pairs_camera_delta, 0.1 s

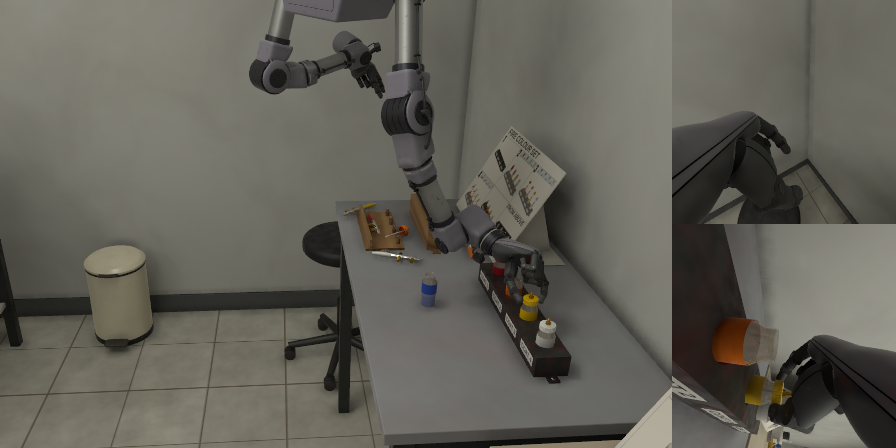R 423 158 1427, 0 82 -57, 98 -9 -15, 17, tips 15 24 124, 22 68 125, 5 45 63, -12 43 56, -28 40 51. L 145 -436 2170, 46 82 33, -9 41 -91, 28, tips 15 -17 125, 23 -76 126, 5 -43 74, -11 -40 66, -27 -38 59. Base. Camera 826, 1 -91 -42

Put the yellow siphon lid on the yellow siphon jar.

R: position x=+0 y=+0 z=+0 grip=+3 thumb thumb_x=+0 thumb_y=-3 thumb_z=+0 index index_x=+0 index_y=+3 index_z=+0 middle middle_x=+0 middle_y=+0 middle_z=+0 ring ring_x=+0 ring_y=-1 ring_z=+0 little little_x=+0 little_y=-1 little_z=+1 | L: position x=+0 y=+0 z=+0 grip=-1 thumb thumb_x=+0 thumb_y=+0 thumb_z=+0 index index_x=+0 index_y=+0 index_z=+0 middle middle_x=+0 middle_y=+0 middle_z=-1 ring ring_x=+0 ring_y=+0 ring_z=+0 little little_x=+0 little_y=+0 little_z=+0 | base forward=+0 left=+0 turn_left=+0.0
